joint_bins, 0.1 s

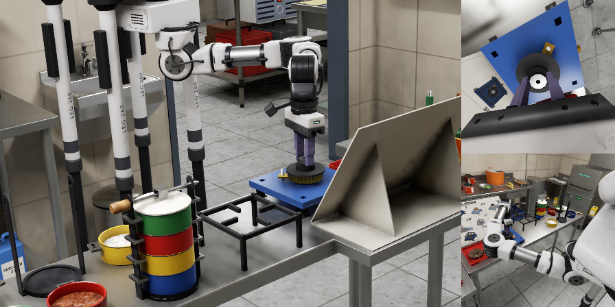R joints -30 94 84 85 86 96 56, 800 -130 103, 0 -1 -100, -93 36 0, 34. Torso joints 678. Camera 1888 -1534 760, -65 68 -34, 74 67 -5

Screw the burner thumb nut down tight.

128 128 128 128 128 128 128 97 128
